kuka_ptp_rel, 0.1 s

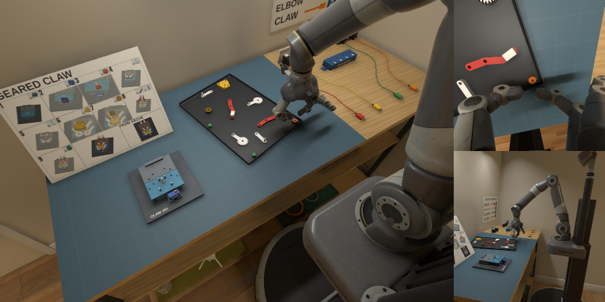R joints 3 13 -4 123 -20 51 85, 478 -80 846, -2 -10 -99, -19 -98 10, 21, tips 0 -23 158, 30 122 159, 0 21 160, -30 125 157. Torso joints 627. Base. Camera 53 415 1474, 53 -27 -80, -50 -87 -4

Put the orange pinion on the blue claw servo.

PTP_REL {A1 -0.78, A2 0.32, A3 -1.02, A4 -0.44, A5 -0.25, A6 0.62, A7 5.03}
GRIP(20.9)
